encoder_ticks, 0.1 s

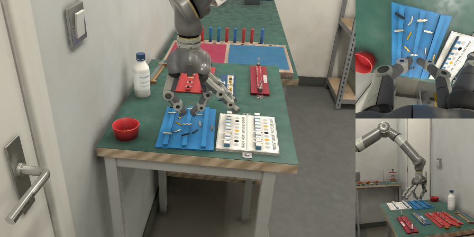R joints 3 51 -36 97 26 53 110, 561 -280 65, 0 0 -100, -100 4 0, 9, tips 0 -17 176, 30 125 157, 0 15 178, -30 125 157. Torso joints 808. Base. Camera 636 616 536, -4 -87 -49, -100 5 -1
2077,2629,1633,3154,2347,2654,3301,9,0,-17,176,30,125,157,0,15,178,-30,125,157,808,0,0,2048

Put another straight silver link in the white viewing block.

2089,2638,1651,3154,2352,2634,3307,9,0,-17,176,30,125,157,0,15,178,-30,125,157,808,0,0,2048
